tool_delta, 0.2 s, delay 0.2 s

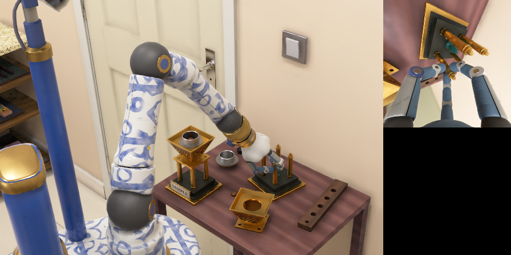R 183 1072 1435, 53 82 22, 76 -57 30, 11, tips 0 -12 145, 12 7 146, -12 7 146. Camera 1171, -3 54 84, 100 5 0

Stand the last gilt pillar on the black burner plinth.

R500500499500500500499t500499500i501500500m499500500
